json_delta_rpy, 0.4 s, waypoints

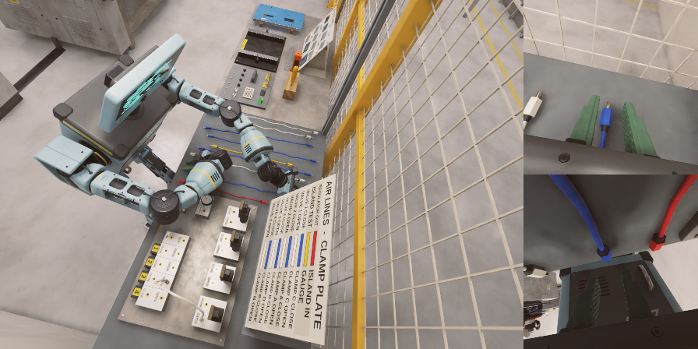R 301 29 47, -80 -17 -58, 20 -98 1, 28. L 831 135 48, 81 16 -57, 19 -98 0, 28. Base. Camera 769 -460 1062, -12 51 -85, 91 40 11

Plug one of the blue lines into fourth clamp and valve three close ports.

{"right": {"position": {"x": 0.1, "y": 0.0, "z": -32.3}, "rotation": {"roll": 0.0, "pitch": -0.2, "yaw": 0.0}}, "left": {"position": {"x": -0.6, "y": -0.5, "z": -32.7}, "rotation": {"roll": -0.2, "pitch": -0.1, "yaw": -0.1}, "grip": 0.25}, "base": {"forward": 0.0, "left": -0.2, "turn_left": 0.0}}
